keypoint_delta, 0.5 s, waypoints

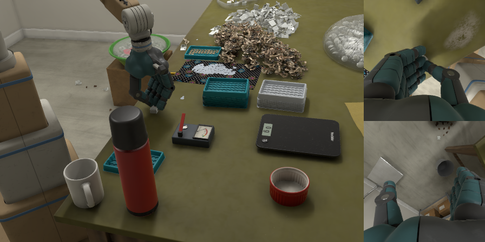R -531 446 405, 0 100 0, 88 0 47, 156, tips 0 -96 181, 43 93 184, 14 93 184, -14 93 184, -43 93 184. L -144 622 1054, 3 100 2, -83 3 -55, 0, tips 0 7 177, 43 -7 182, 14 -7 182, -14 -7 182, -43 -7 182. Camera 1413, -4 56 83, 100 7 0

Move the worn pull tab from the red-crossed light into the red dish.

R500500500500500500500499500 L518445477496500497503500502t500483491i500507497m500507497r500511495l500507497
